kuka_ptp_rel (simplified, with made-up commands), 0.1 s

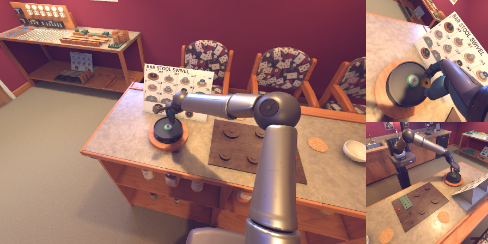R joints -3 57 49 78 108 -33 -137, 608 366 136, 0 0 -100, 83 56 0, 25, tips 15 25 124, 24 64 125, 6 67 126, -10 42 56, -22 42 51. Torso joints 888. Base. Camera 21 173 773, 67 15 -73, 22 -98 0

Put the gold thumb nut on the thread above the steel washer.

PTP_REL {A1 -0.61, A2 0.74, A3 -0.23, A4 -0.55, A5 -0.46, A6 0.22, A7 0.14}
GRIP(10.7)
